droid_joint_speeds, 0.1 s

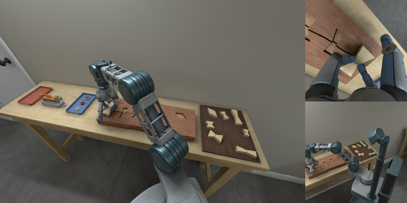R joints -1 -24 32 74 -2 72 -27, 643 211 80, 4 3 -100, 58 81 5, 14, tips 0 -16 156, 98 0 156, 0 17 157, -97 0 155. Torso joints 529. Base. Camera 19 137 648, 70 -23 -67, -31 -95 0

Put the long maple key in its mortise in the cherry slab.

[0.00, 0.00, 0.00, 0.00, 0.00, 0.00, 0.00, 1.00, 0.000, 0.000, 0.000, 0.000, 0.000, 0.000, 0.000, 0.000, 0.000, 0.000, 0.000, 0.000, 0.000, 0.000, 0.000, 0.00]
